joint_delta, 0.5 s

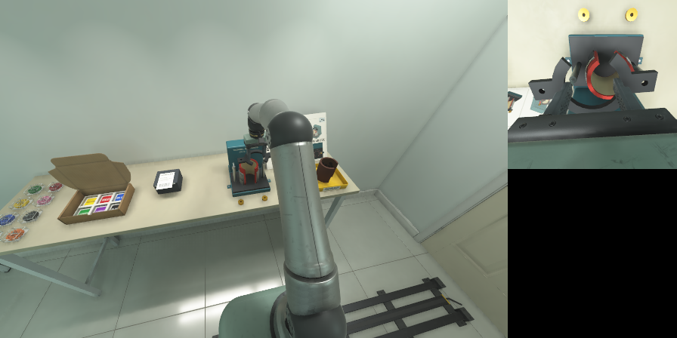R joints 1 40 0 73 0 66 -6, 661 -10 211, 1 0 -100, -9 100 0, 64. Torso joints 586. Base. Head -11 43. Camera 14 134 743, 72 -14 -68, -20 -98 0

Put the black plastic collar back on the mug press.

R460528491463505508582503 B500500500
